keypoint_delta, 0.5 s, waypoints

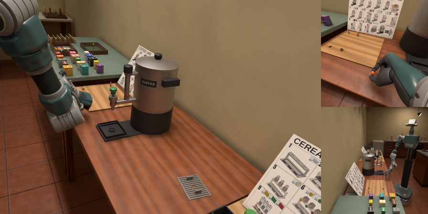R -338 605 1125, -27 86 44, 86 0 51, 0, tips 15 35 124, 16 58 126, 6 44 70, -10 40 62, -21 39 56. Base. Camera 656, 5 45 89, 99 -12 0

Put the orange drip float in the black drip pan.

R520480392504500501496500497t500509498i501492497m500500495r500500496l501501498 B500500500
